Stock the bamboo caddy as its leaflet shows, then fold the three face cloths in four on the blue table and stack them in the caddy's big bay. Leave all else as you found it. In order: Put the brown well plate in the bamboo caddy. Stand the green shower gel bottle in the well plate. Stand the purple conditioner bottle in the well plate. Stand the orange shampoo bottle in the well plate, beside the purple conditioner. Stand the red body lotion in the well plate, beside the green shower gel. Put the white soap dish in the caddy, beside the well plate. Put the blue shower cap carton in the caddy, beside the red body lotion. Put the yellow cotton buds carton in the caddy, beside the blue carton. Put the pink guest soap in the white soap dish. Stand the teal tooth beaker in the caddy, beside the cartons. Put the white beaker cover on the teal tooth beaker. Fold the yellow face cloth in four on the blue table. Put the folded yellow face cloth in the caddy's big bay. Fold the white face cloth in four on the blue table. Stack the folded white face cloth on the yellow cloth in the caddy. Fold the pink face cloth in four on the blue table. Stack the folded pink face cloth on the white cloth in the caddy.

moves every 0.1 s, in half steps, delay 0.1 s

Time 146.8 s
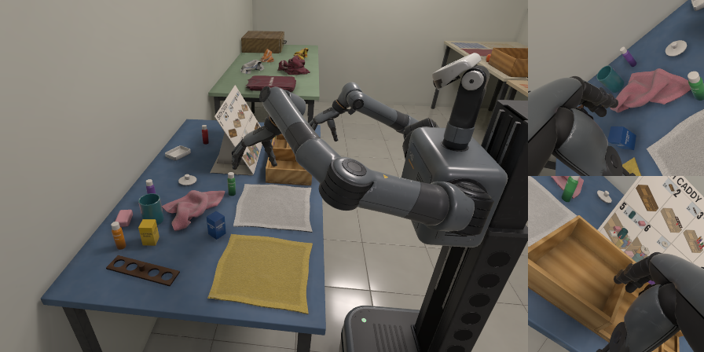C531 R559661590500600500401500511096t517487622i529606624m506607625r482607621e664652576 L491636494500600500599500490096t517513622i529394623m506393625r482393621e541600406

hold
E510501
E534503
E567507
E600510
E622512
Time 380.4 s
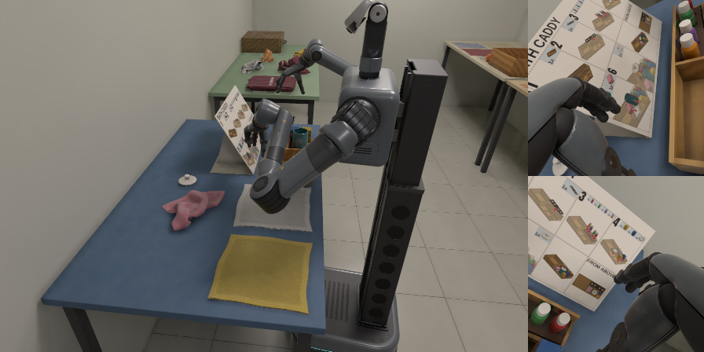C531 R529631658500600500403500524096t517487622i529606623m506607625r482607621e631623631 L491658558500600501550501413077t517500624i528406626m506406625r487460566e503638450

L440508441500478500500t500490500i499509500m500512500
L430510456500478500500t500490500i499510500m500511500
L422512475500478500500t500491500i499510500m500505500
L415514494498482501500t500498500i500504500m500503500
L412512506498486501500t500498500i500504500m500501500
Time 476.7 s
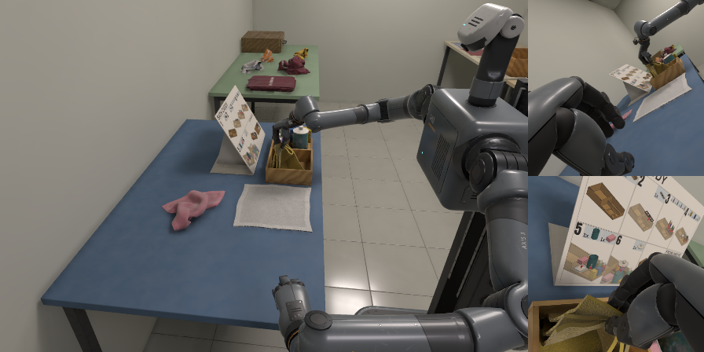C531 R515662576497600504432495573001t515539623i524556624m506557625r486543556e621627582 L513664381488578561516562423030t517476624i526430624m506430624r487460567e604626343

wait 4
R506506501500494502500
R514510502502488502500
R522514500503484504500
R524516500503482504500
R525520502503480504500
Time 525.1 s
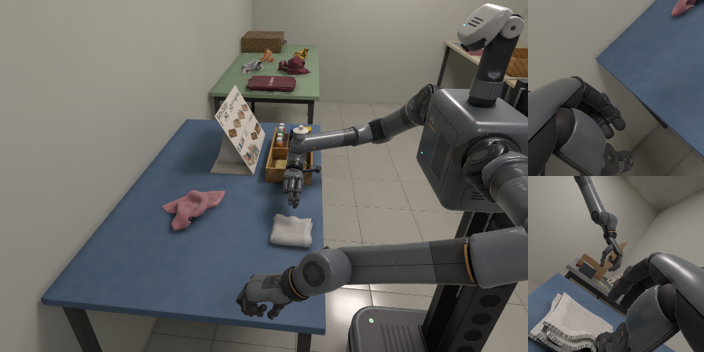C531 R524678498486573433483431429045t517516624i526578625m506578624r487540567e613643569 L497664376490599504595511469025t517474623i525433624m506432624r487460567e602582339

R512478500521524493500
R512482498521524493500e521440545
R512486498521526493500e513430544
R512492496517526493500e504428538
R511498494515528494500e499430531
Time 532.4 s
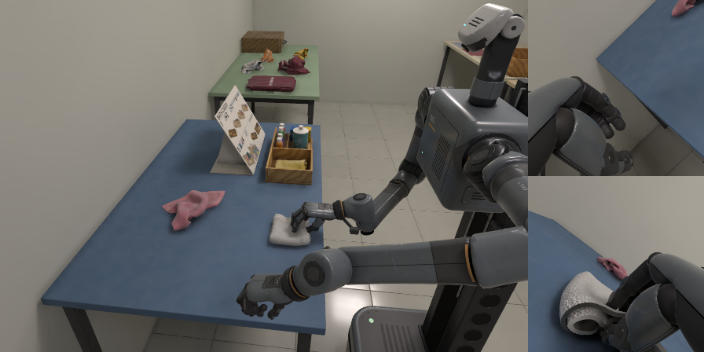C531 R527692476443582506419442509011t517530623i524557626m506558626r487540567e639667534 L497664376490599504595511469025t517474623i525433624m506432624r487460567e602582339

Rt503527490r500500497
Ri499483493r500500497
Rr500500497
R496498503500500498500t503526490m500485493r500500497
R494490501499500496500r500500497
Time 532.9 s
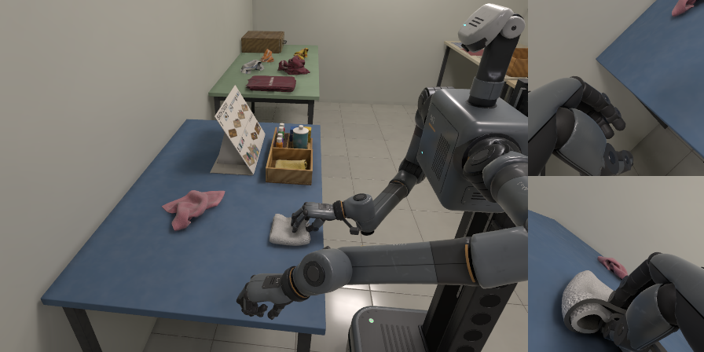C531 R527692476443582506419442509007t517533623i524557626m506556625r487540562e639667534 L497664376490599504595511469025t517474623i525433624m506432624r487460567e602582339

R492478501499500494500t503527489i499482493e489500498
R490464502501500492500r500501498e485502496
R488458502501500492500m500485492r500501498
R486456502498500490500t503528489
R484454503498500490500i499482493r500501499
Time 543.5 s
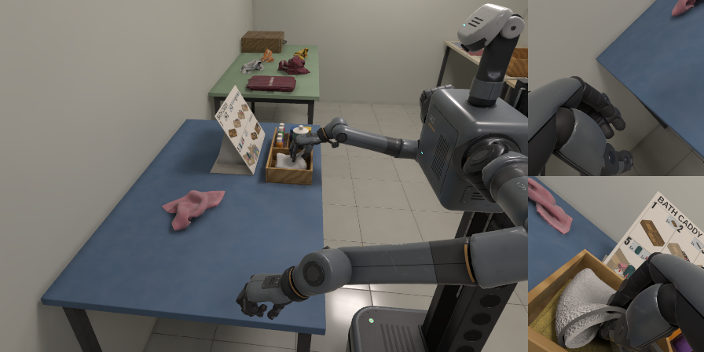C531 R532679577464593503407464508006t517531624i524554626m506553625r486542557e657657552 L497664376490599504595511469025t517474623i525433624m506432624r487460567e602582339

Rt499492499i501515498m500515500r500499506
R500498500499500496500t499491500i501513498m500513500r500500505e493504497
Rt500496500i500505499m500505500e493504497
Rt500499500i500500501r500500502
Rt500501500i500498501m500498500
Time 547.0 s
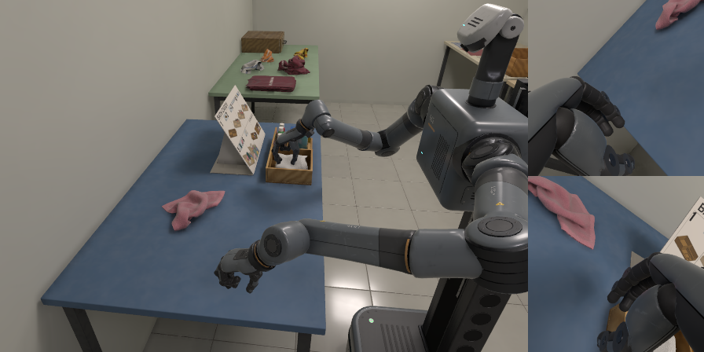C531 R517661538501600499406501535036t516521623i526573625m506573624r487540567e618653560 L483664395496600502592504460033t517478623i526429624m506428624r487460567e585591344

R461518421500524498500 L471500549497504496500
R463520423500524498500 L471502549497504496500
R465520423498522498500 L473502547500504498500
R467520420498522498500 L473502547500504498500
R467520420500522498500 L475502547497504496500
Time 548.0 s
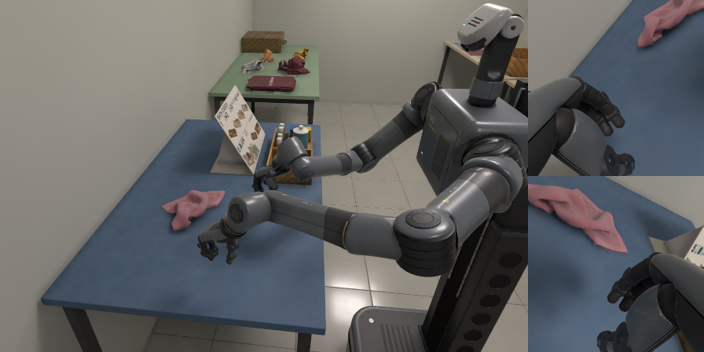C531 R499672496504600497431505572036t516521623i526573625m506573624r487540567e587651528 L469665420503600499588497453033t517478623i526429624m506428624r487460567e565600360

R484514452500516500500e462470480 L490502524498502498500
R488510463498512500500e473474484 L491500520e487496518
R493506481e485484492 L496500511
R499502492500502500500
hold
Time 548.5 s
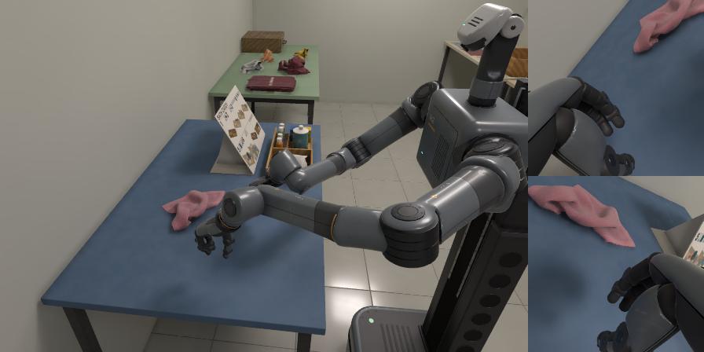C531 R495675486503600496440505580036t516521623i526573625m506573624r487540567e579644523 L467666425504600498587495451033t517478623i526429624m506428624r487460567e561600366

hold
L500500500
B506500496
B518500489
R496502503 B530499480
B541499473
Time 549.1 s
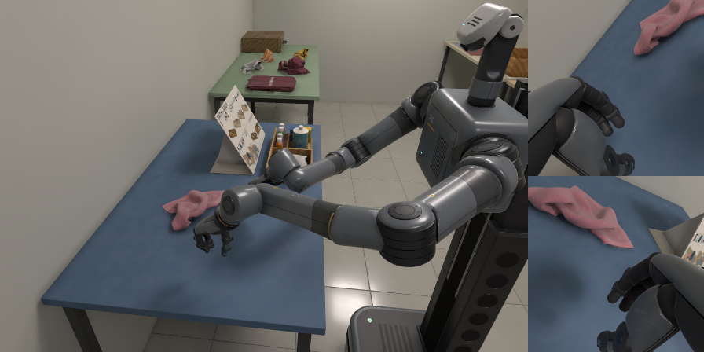C531 R493674488503600496441505581036t516521623i526573625m506573624r487540567e576644524 L465665427503600498587496450033t517478623i526429624m506428624r487460567e556600367

R493506505 L491506506 B549499469
B556498466
R500500502 L500500502 B559498462
B559498463
B556498466
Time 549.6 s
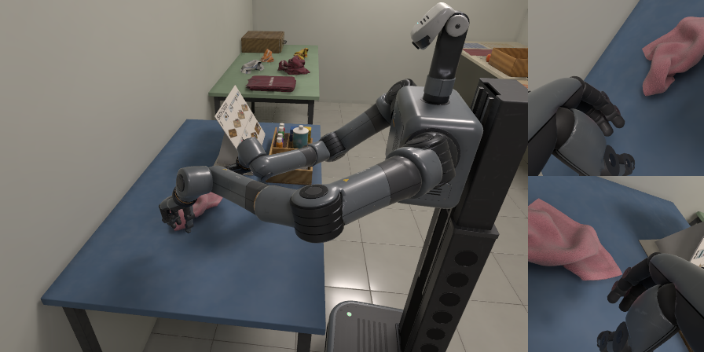C531 R468675515503600496453505588036t516521623i526573625m506573624r487540567e554644540 L431666458503600497579496439033t517478623i526429624m506428624r487460567e510600388

B550498468
B542499473
B532499481
R505494496 L505494496 B521500488
L504496494 B509500495
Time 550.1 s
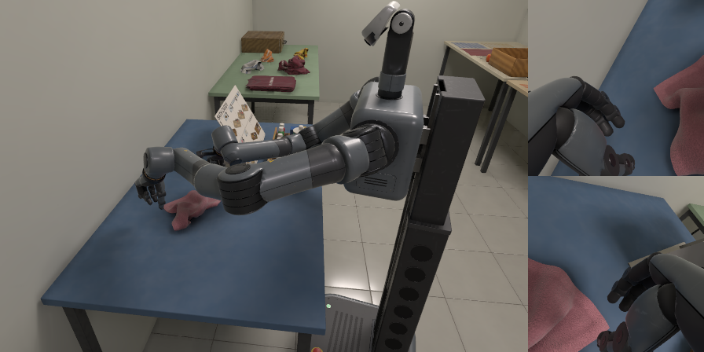C531 R452675536503600495462506592036t516521623i526573625m506573624r487540567e542644550 L410666483504600497573495431033t517478623i526429624m506428624r487460567e486600403

hold
R505496496
hold
hold
L499502503
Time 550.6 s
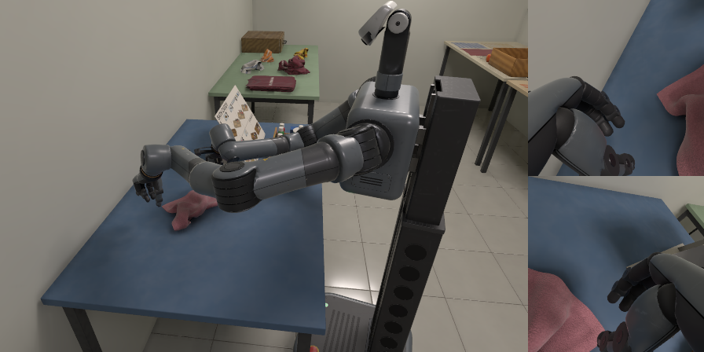C531 R451675537502600495462505592036t516521623i526573625m506573624r487540567e541644551 L408666484503600497572496431033t517478623i526429624m506428624r487460567e484600404

hold
hold
hold
hold
R501510502500506500500
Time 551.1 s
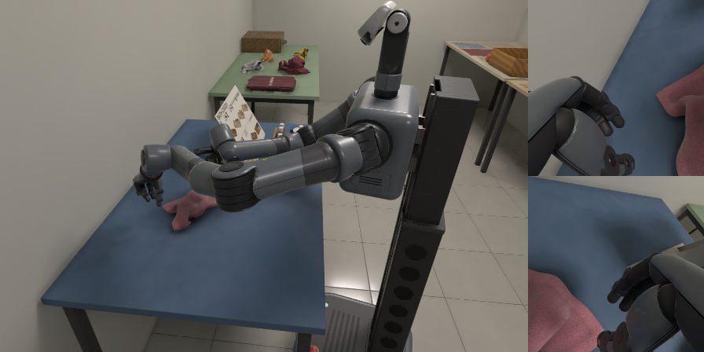C531 R451675537502600495463505593036t516521623i526573625m506573624r487540567e541644551 L408666485503600497572496431033t517478623i526429624m506428624r487460567e483600404

R503520503503512501500
R506528504503518501500
R504534505503520501500
R505536507504522500500
R505538507504522500500
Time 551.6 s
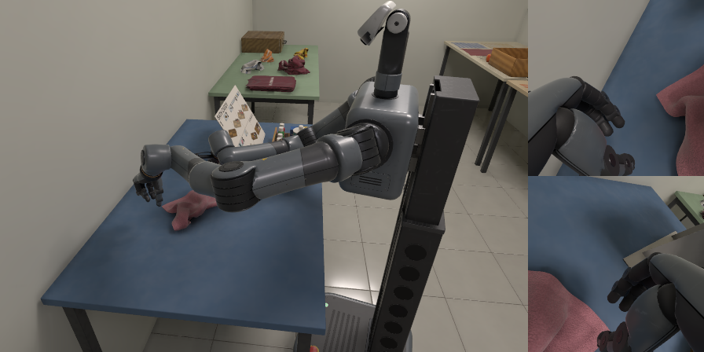C531 R451681538501600497474503596036t516521623i526573625m506573624r487540567e541645549 L408666485503600497572496431033t517478623i526429624m506428624r487460567e483600404

R505534507504520500500
R506528504503516501500
R503520503503514501500
R503516503503510501500
R501508502500506500500
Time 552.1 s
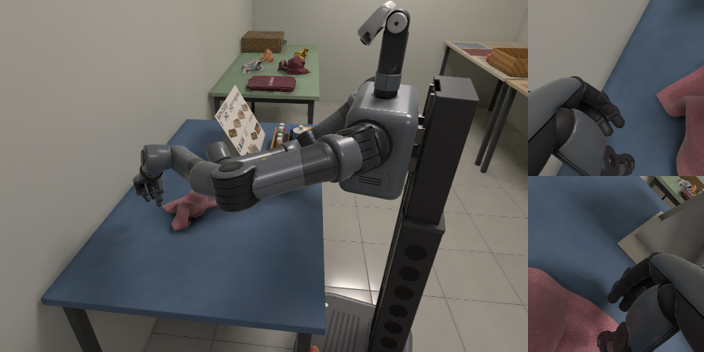C531 R453689540500600500491500600036t516521623i526573625m506573624r487540567e540646544 L408666485503600497572496431033t517478623i526429624m506428624r487460567e483600404

hold
hold
hold
R502508499
R502516499498500501500
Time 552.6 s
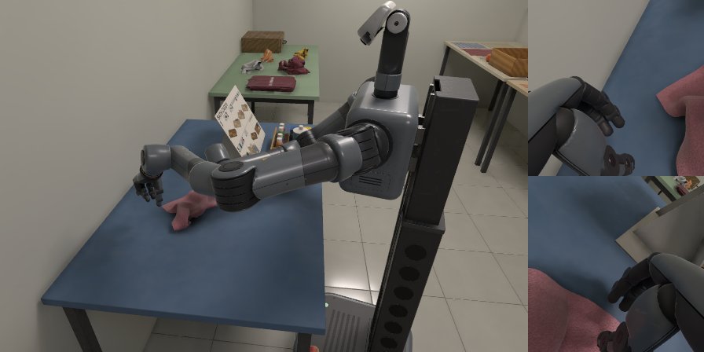C531 R453691540500600500494500600036t516521623i526573625m506573624r487540567e540646543 L408666485503600497572496431033t517478623i526429624m506428624r487460567e483600404

R500516500
R500512500497500499500
hold
R500502500
hold
Rt501500500
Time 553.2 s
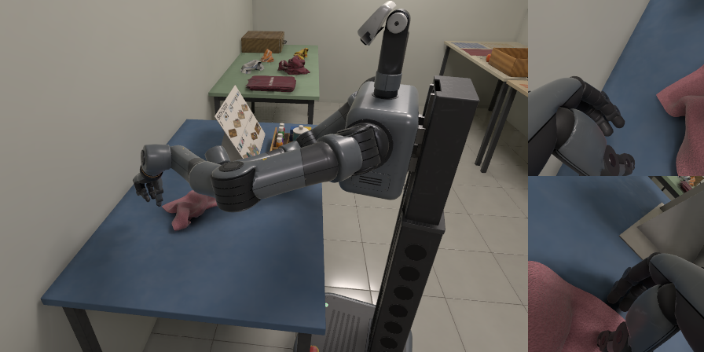C531 R453693540501600498494502600035t516521623i526573625m506573624r487540567e541646543 L408666485503600497572496431033t517478623i526429624m506428624r487460567e483600404

hold
R500502500498500501500
R500504500
R501504502498500501500
hold
Rt500499501
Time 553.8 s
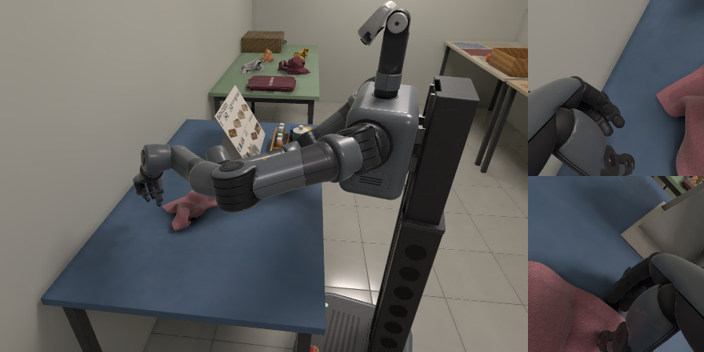C531 R453693540500600497494503600035t517521623i526572625m506573624r487540567e541646543 L408666485503600497572496431033t517478623i526429624m506428624r487460567e483600404

R500504500499500498500
hold
Rt500503500i500497500m500498500
R501504497502500499500t500506500i499495500m500496501
R502504495t500506500i499494500
R502504495t500506500i499494500m500495500
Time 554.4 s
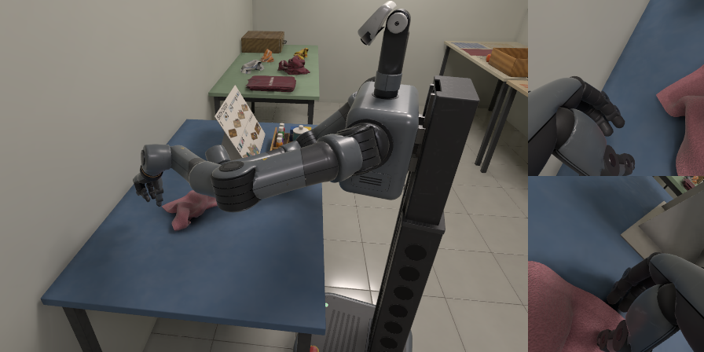C531 R453693540500600497493503600032t517523624i526570625m506571624r487540567e541646543 L408666485503600497572496431033t517478623i526429624m506428624r487460567e483600404

R500504496t500506500i499494500m500494500
R500504496t500506500i499494500m500494500
R502504495t500506500i499494500m500494500
R502504495t500507499i499494499m500494499
R502504495t500507499i499494499m500494499
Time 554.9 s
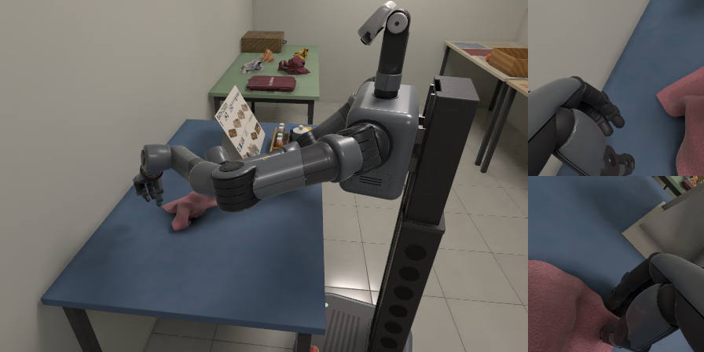C531 R453693538500600497493503600016t517530624i525561625m506563625r487540567e541646542 L408666485503600497572496431033t517478623i526429624m506428624r487460567e483600404

R500504496t500507500i499494500m500495500
R500504496t500505500m500496500
R501504497t500506500i499495500m500495500
Rt501508499i499493499m500494500
Rt501503499i499492498m500494499
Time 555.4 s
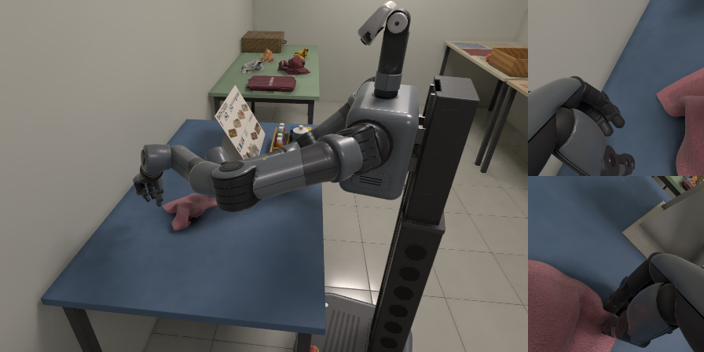C531 R453693537500600497494503600004t516536625i524556626m506556625r487540567e540646541 L408666485503600497572496431033t517478623i526429624m506428624r487460567e483600404

Ri500496499m500493499
Rt501511497i499493498m500496498
Rt502523493i499488496m500492495r500500498
Rt504532487i499483493m500488492r500500497
Rt504534485i499482492m500487492
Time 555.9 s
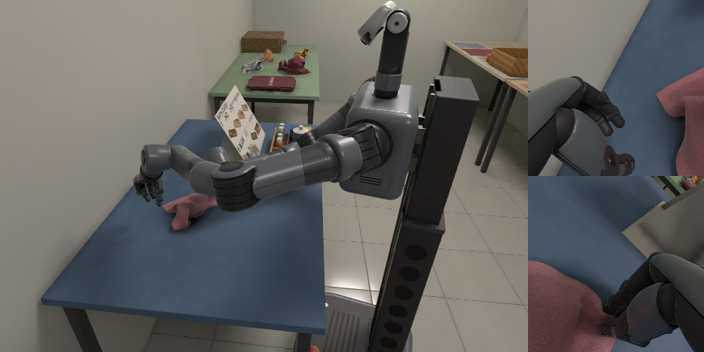C531 R453693537500600497494503600002t516535625i524553626m506552625r487540566e540646541 L408666485503600497572496431033t517478623i526429624m506428624r487460567e483600404

R500504500500498500500r500500497
R503496501503492501500r500500497 L500502504
R503488501504484500500r500500497 L500504511
R504484498504476500500r500500497e513506529 L500504515
R504480500505470502500 L499504518501502502500
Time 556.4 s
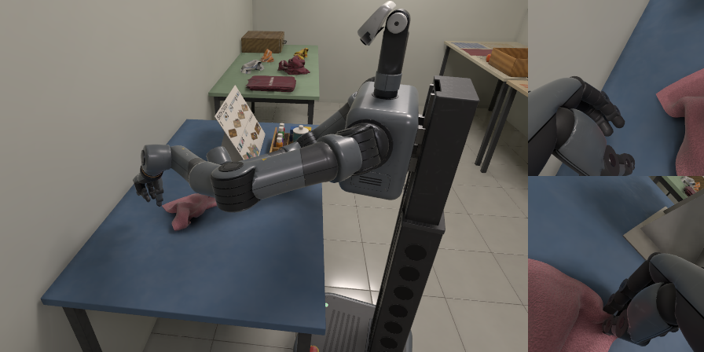C531 R453692537501600499487501599000t516537625i524554626m506552625r487540561e542647543 L408666486503600497572496431033t517478623i526429624m506428624r487460567e483601405

R504482500503468503500r500501497 L501506522
R504486500503466501500 L502510525
R504490500503466501500 L501512528501502502500
R503490501503466501500r500501499 L500514530
R504492500503466501500t504532486 L500516535503502501500
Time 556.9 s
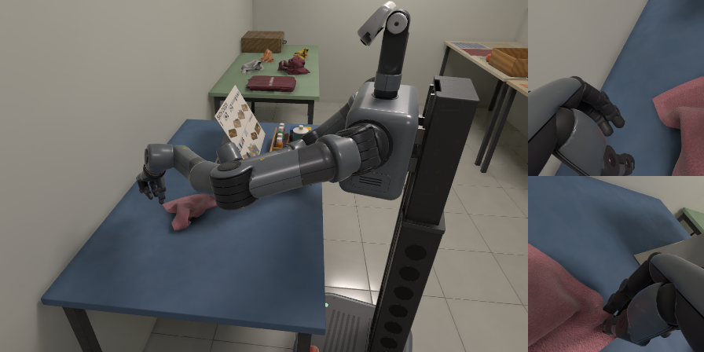C531 R454688537499600502458497591000t517537624i524554626m506552625r487541558e547649552 L408668492502600497571497430033t517478623i526429624m506428624r487460567e482603409

R504492500502466504500r500501499 L500518539503504501500
R503494501502466504500 L501520541
R503494501503466501500e519494538 L500522544501504502500
R504494500503468501500 L500524544501504502500
R502496499501470502500 L499526542501504502500
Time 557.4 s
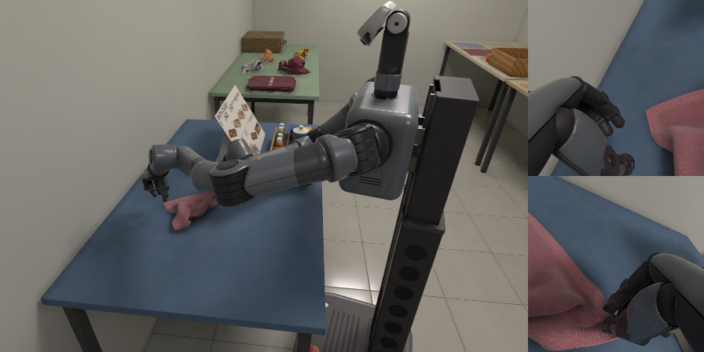C531 R455686537497600504432494573000t517537624i524555626m506552624r486542556e552649562 L408674503501600499569498428033t517478623i526429624m506428624r487460567e480607418

R502498499499472503500 L499528538501504502500
R502498499499478503500 L500528535
R503500501500488500500 L501526528501502502500
L500524524503502501500
L500522520503502501500
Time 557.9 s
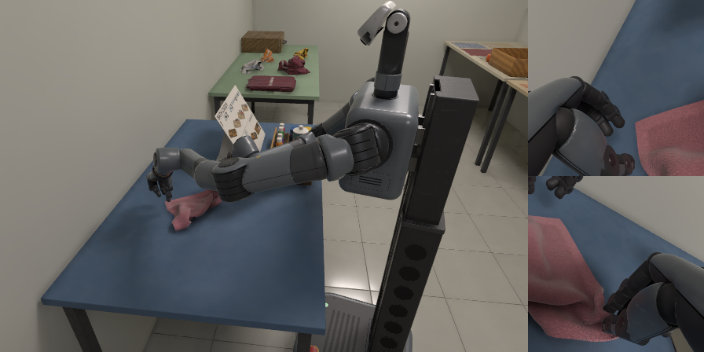C531 R456686537495600504417493556000t517538624i524555626m506552624r486542556e556648568 L408682514500600499566499425033t517478623i526429624m506428624r487460567e481613430

L501522517
L500518515
L499514513501502502500
L501508506
L500504500
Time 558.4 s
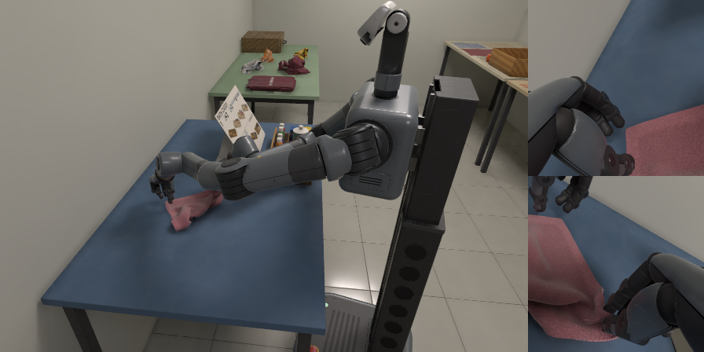C531 R456686537495600504417493556000t517538624i524555626m506552624r486542556e556648568 L408686518500600500565500424033t517478623i526429624m506428624r487460567e482615435

hold
hold
L501500506500504500500
L501504513500512500500
L503508516500516500500
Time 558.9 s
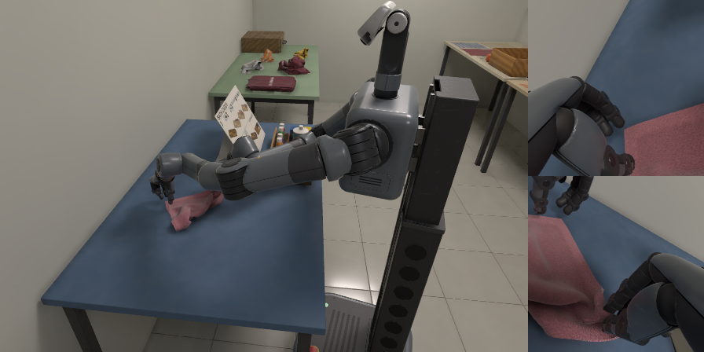C531 R456686537495600504417493556000t517538624i524555626m506552624r486542556e556648568 L408687518500600500564500424033t517478623i526429624m506428624r487460567e482615436

L502510514500518500500
L501512513500518500500
L500512511500514500500
L501512508498512501500
L501508506498508501500
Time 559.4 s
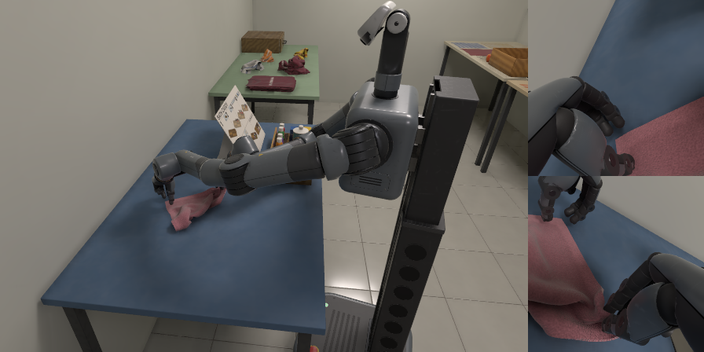C531 R456686537495600504417493556000t517538624i524555626m506552624r486542556e556648568 L408690522500600500552500415033t517478623i526429624m506428624r487460567e483617443

L500504504500504500500
hold
hold
hold
L504506498
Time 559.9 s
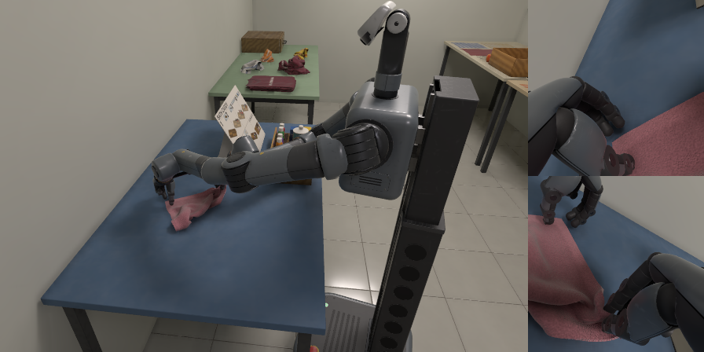C531 R456686537495600504417493556000t517538624i524555626m506552624r486542556e556648568 L408691523500600500548500412033t517478623i526429624m506428624r487460567e484617447

L506512499
L504512500
L503510501
hold
hold
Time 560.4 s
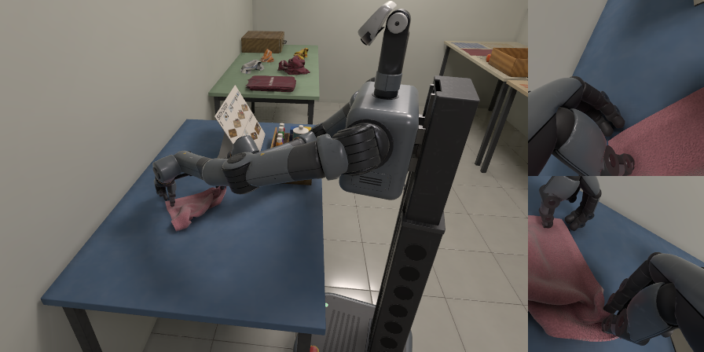C531 R456685537495600504417493556000t517538624i524555626m506552624r486542556e556648568 L409693523499600500548500413033t516478623i526429624m506428624r487460567e484618447

L500508500
hold
hold
L500508500497500499500
L500508500494500496500t502500500
R498500501 Lt502500501
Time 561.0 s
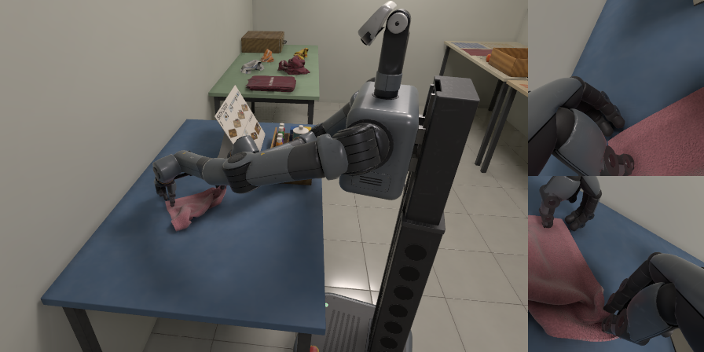C531 R456685537495600504417493556000t517538624i524555626m506552624r486542556e556648568 L409693523500600498548498412033t516478623i526429624m506428624r487460567e485618450

hold
hold
hold
L503506497t501496500i500502500m500502500
L504506494503500501500t500494500i500504500m500504500
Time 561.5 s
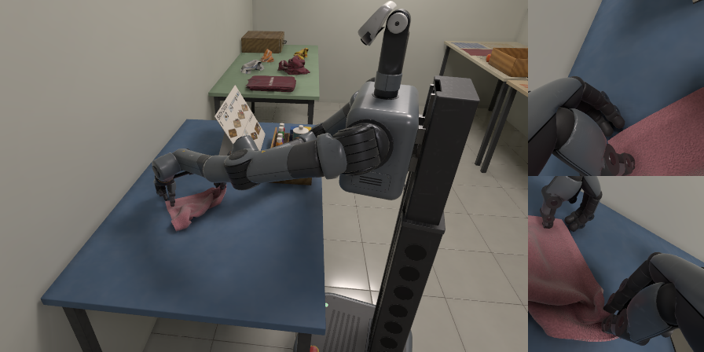C531 R456685537495600504417493556000t517538624i524555626m506552624r486542556e556648568 L409693523501600497548497412033t517478624i526429624m506428624r487460567e485617450

L503506492m500504500
L504508494t500494499i500504500m500504500e496496486
L502508495t500495499i500504500m500504500e496496491
L502508495t500495500i500504500m500504500
L502508495i500504500m500504500
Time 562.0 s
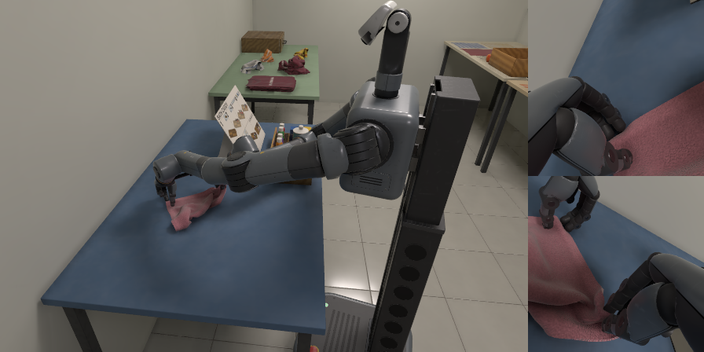C531 R456685537495600504417493556000t517538624i524555626m506552624r486542556e556648568 L410693521501600498548498412020t517471623i525435624m506435624r487460567e484617446

L503506492t500496500i500504500m500504500
L503508492t500495500i500504500m500504500
L502508495t500496500i500504500m500505500
Lt500496500i500505500m500505500
L501508497t500495500i500505500m500505500
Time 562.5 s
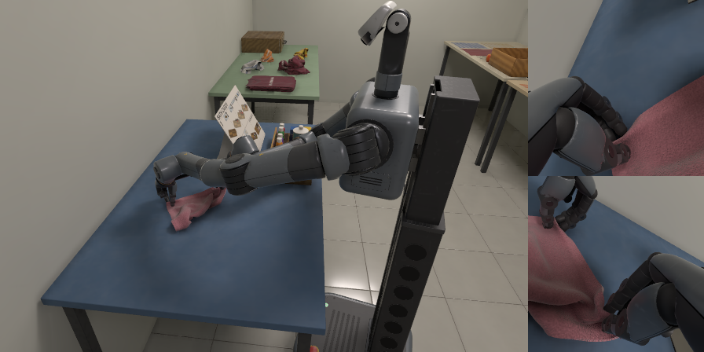C531 R456685537495600504417493556000t517538624i524555626m506552624r486542556e556648568 L410693520501600498548498412009t517466624i525440625m506440624r487460567e483617443

Lt500495500i500505500m500505500
Lt500494500i499505500m500505500
Lt500499500i499506500m500506500
Lt500499499i499508499m500507499
Lt500497499m500506499
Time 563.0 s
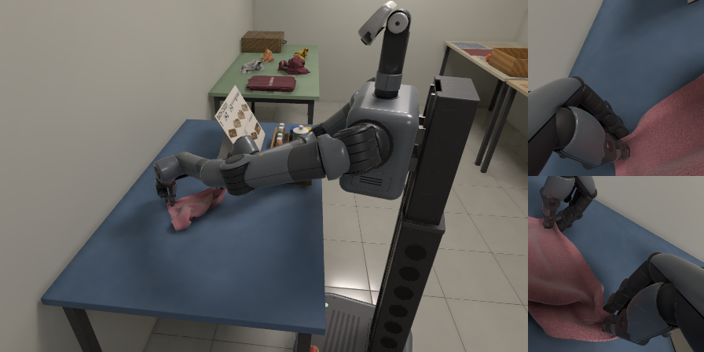C531 R456685537495600504417493556000t517538624i524555626m506552624r486542556e556648568 L410693520500600498548498412002t516464625i524445626m506445626r487460567e483617443

Lt502483495i499508497m500506496r500500499
Lt503472491i499511495m500510494r500500497
Lt504465486i499516493m500513491
Lt504467486r500500497
Lr500500497
